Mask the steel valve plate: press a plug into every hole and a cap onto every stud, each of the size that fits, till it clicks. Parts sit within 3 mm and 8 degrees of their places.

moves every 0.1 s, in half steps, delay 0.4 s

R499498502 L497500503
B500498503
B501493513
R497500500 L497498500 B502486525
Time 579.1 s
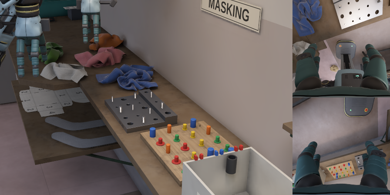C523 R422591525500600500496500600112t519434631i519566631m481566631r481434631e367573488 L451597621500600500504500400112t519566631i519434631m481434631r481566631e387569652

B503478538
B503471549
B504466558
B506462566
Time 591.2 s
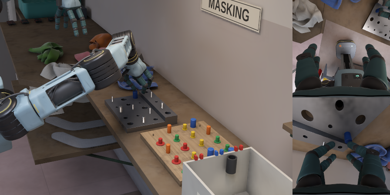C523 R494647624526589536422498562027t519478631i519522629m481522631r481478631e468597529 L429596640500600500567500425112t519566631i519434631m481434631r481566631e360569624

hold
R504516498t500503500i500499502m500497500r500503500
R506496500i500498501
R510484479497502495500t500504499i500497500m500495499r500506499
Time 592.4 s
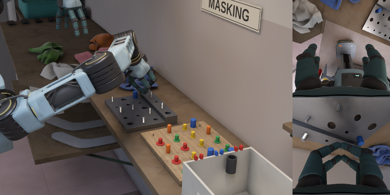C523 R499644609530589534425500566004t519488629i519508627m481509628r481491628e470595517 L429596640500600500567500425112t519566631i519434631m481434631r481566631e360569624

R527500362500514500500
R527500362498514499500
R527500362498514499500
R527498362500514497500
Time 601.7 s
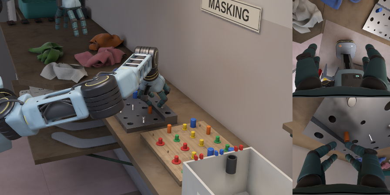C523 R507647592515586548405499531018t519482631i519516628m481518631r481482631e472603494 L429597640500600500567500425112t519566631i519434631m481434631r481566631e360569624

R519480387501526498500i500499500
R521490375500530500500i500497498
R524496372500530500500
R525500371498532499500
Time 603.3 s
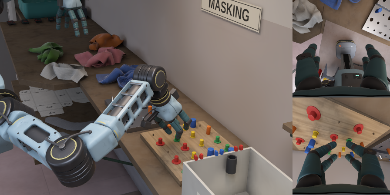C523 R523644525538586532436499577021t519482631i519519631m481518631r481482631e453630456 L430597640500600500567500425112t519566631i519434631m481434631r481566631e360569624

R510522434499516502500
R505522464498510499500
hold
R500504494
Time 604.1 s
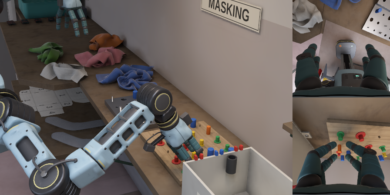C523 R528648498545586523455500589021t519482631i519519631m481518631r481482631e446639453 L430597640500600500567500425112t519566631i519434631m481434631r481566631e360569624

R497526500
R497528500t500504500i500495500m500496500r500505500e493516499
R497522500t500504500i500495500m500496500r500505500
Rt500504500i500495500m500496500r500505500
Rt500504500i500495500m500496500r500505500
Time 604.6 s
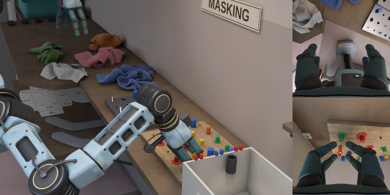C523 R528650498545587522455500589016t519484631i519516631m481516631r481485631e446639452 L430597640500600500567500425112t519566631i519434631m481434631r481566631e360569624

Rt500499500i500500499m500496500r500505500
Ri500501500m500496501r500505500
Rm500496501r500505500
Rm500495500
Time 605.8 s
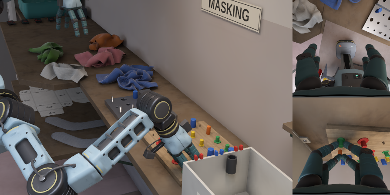C523 R528653498545586522455500589007t519488631i519511631m481507631r481496630e445641452 L430597640500600500567500425112t519566631i519434631m481434631r481566631e360569624

R480440578500488500500
R475456605500484500500
R470474623500480500500
R467488630500480500500
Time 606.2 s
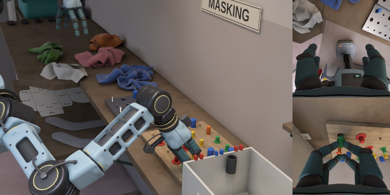C523 R528648499545586523455500589006t519489631i519511631m481507631r481496630e446639453 L430597640500600500567500425112t519566631i519434631m481434631r481566631e360569624

R466494634502478501500
R466498634502478501500
R466498634503478500500
R466500634503478500500
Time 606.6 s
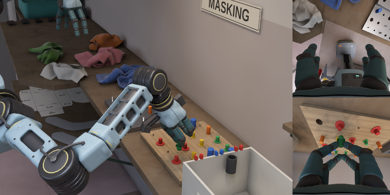C523 R524641519542587526446501584006t519489631i519511631m481507631r481496630e453629456 L430597640500600500567500425112t519566631i519434631m481434631r481566631e360569624

R466500634503478500500e540432558
R466500634503478500500e536426563
R467500633501480498500e535426573
R467502633501480498500
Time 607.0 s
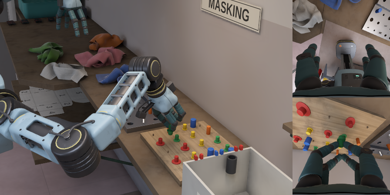C523 R519641541539587531437501577006t519489631i519511631m481507631r481496630e460620463 L430597640500600500567500425112t519566631i519434631m481434631r481566631e360569624

R466512627500480500500
R471526615502482501500
R476536588503486500500
R484540555503490500500
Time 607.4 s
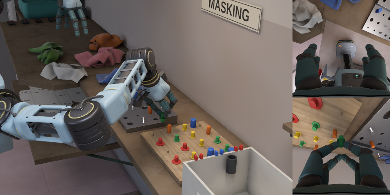C523 R514641560535587535429501570006t519489631i519511631m481507631r481496630e464610471 L430597640500600500567500425112t519566631i519434631m481434631r481566631e360569624

R491532526
hold
hold
hold
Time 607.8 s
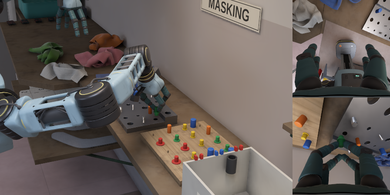C523 R509646579531587538422500563006t519489631i519511631m481507631r481496630e470603485 L430597641500600500567500425112t519566631i519434631m481434631r481566631e360569624

hold
R499502502t500512495i500480491m500481490r500518490
R499506502t500520489i500469481m500470480r500529479
R499512502t500524486i500464475m500465474r500534473
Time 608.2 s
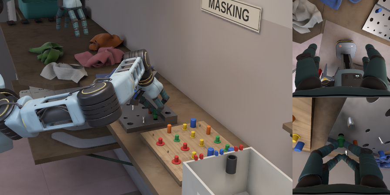C523 R509649580531587539422500562006t519489631i519511631m481507631r481496630e470603486 L430597640500600500567500425112t519566631i519434631m481434631r481566631e360569624

R499514502t500525485i500464474m500465473r500535472
R497516500t500524486
R497518500
R499526502
R499534502
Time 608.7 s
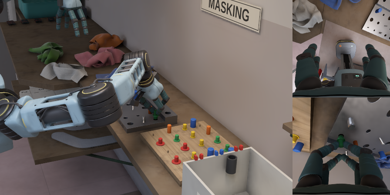C523 R509650581531587539422500562005t519489630i519511631m481506630r481496630e470604486 L430597640500600500567500425112t519566631i519434631m481434631r481566631e360569624

R499530502
R499526502
R500508500e499494504
R500494500
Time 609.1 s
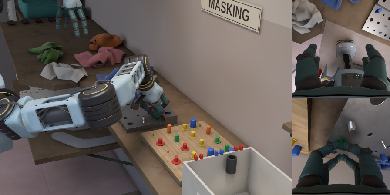C523 R509653581531587539422500562005t519490630i519510631m481506630r481497630e471605486 L430597640500600500567500425112t519566631i519434631m481434631r481566631e360569624

R498492499
R498492499
hold
hold
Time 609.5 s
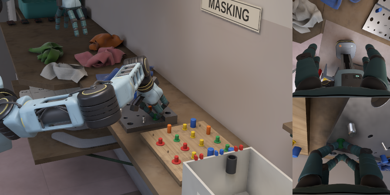C523 R509654581531587539422500562005t518489630i519510630m481506630r481497630e470604486 L429597640500600500567500425112t519566631i519434631m481434631r481566631e360569624

hold
hold
R497498500t500513495i500480490m500480489r500519489
R497500500t499500500i500499500m500501500r500501500
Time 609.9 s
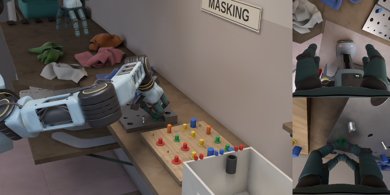C523 R509653581531587539422500562005t519489630i519510630m481506630r481497630e470604486 L430597640500600500567500425112t519566631i519434631m481434631r481566631e360569624

Rt500498500i500502500m500502500r500498500
R498494499t500496500i500504500m500504500r500496500
R500480497t500493500i500506500m500509500r500488500
R499462489500502500500t500492501i500507500r500488500
R500458457499508502500t500497501i500504500m500507500
R503460423497514503500m500504500
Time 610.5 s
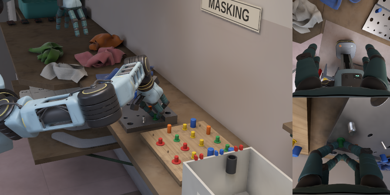C523 R509653581531587539422500562010t518487630i519512631m481509631r481494631e470604486 L429597640500600500567500425112t519566631i519434631m481434631r481566631e360569624

R505474393495518503500
R508486377495522503500
R506494371495522503500r500499500
R508500369496524505500
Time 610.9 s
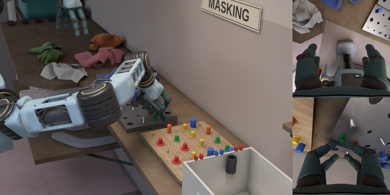C523 R509649579531587539423500563022t518480631i519518631m481516631r481484631e470604484 L430597641500600500567500425112t519566631i519434631m481434631r481566631e360569624

R507504376495522506500
R506506389493520505500
R503512418495516503500
R501516448
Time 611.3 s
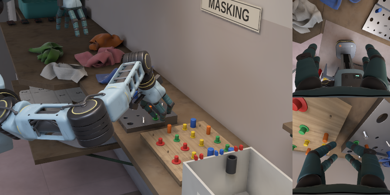C523 R511646557534588533431500572021t518481631i519518631m481518631r481482631e463614468 L430597640500600500567500425112t519566631i519434631m481434631r481566631e360569624

R498514472
hold
hold
hold
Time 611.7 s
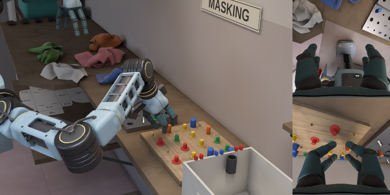C523 R513647541535589528438499579021t518481631i519518631m481518631r481481631e459621462 L430597640500600500567500425112t519566631i519434631m481434631r481566631e360569624

hold
R498512499t500505500i500495500m500495500r500504500
R498524499
R498528499t500505500m500495500r500504500
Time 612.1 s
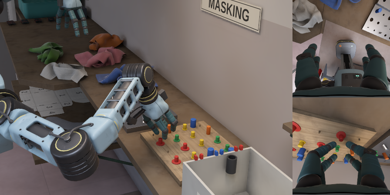C523 R513649538535590526440500580021t518481631i519518631m481518631r481481631e458623460 L430597640500600500567500425112t519566631i519434631m481434631r481566631e360569624

R497522500t500505500i500495500m500495500r500504500
Rt500505500i500495500m500495500r500504500
Rt500503500i500495500m500495500r500504500
Rt500499500i500501500m500495500r500504500
Rm500495500r500504500
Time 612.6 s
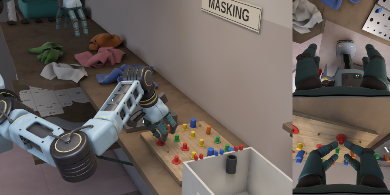C523 R513652538535590526440500580012t518486631i519514631m481514631r481485631e457624459 L430597640500600500567500425112t519566631i519434631m481434631r481566631e360569624

Rm500495500r500504500
Rr500504500
Rr500505500
Rt500504499i500494498m500495498r500504498
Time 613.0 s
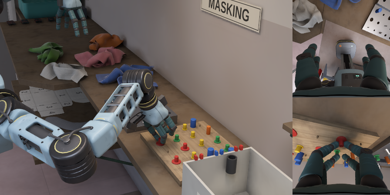C523 R513653538535590526440500580009t518488632i519513632m481509631r481489631e457625459 L429597640500600500567500425112t519566631i519434631m481434631r481566631e360569624

Rt500509497i500488496m500489495r500510495
Rt500512495i500482493m500483491r500515492
R497488500i500483493r500515492
R496470502t500511495m500484491r500515492
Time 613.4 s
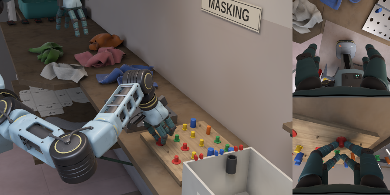C523 R513653538535590526440500580010t518487631i519514631m481506632r481493632e457625459 L430597640500600500567500425112t519566631i519434631m481434631r481566631e360569624

R483458520500494500500
R464458548500484500500i500483492
R444468576500474500500
R432480597500466500500
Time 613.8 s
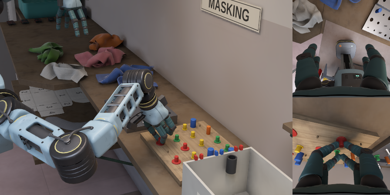C523 R513653538535590526440500580006t518489631i519512631m481504631r481493631e457625459 L430597640500600500567500425112t519566631i519434631m481434631r481566631e360569624

R422490605500462500500e527446542
R420496608500460500500e526440546
R421500603500462500500e525442551
R426506597502464501500e522446554
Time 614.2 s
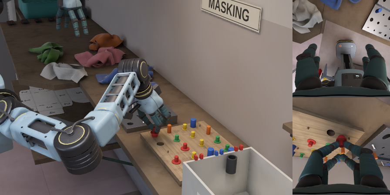C523 R506646548532590530431500573006t518490631i519512631m481504631r481493631e461619464 L430597640500600500567500425112t519566631i519434631m481434631r481566631e360569624

R439512579502470501500
R457518555502478501500
R472518532
hold
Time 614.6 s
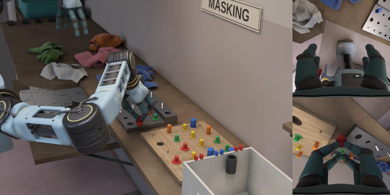C523 R493646565525590535417501556006t518490631i519512631m481504631r481493631e465609472 L429597640500600500567500425112t519566631i519434631m481434631r481566631e360569624

hold
hold
hold
R499500502t500513495i500479490m500480489r500519490
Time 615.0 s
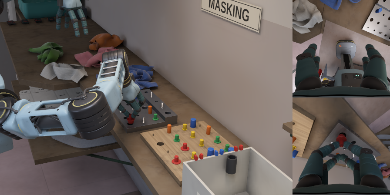C523 R487649573521590538412500548006t518490631i519512631m481504631r481493631e466606476 L430597640500600500567500425112t519566631i519434631m481434631r481566631e360569624

Rt500520489i500468480m500470479r500530480
R499504502t500525486i500463474m500465472r500535474
R497510500t500525485i500462473m500465471r500535473
R497514500
R498518499
R499528502
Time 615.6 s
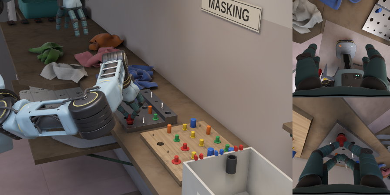C523 R487649573521590538412500548005t518490630i519512631m481504631r481494630e467606476 L430597640500600500567500425112t519566631i519434631m481434631r481566631e360569624

R500534503
R499530502
R499524502
R500510500
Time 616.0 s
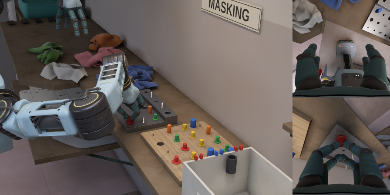C523 R487652573521590538412500548005t518491630i519512631m481503631r481494630e467607476 L430597640500600500567500425112t519566631i519434631m481434631r481566631e360569624

R500494500
R500492500
hold
hold
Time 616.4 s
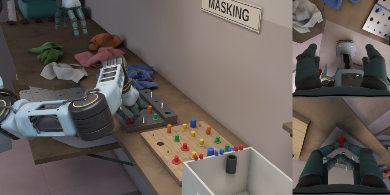C523 R487653573521590538412500548004t518490630i519511630m481503631r481494630e467607476 L429597640500600500567500425112t519566631i519434631m481434631r481566631e360569624

hold
R497496500501498498500
hold
hold
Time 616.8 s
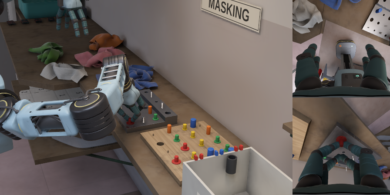C523 R488653573520590538412500548005t518490630i519511630m481503631r481494630e467607476 L430597641500600500567500425112t519566631i519434631m481434631r481566631e360569624

hold
R499518502
R499534502
R499534502
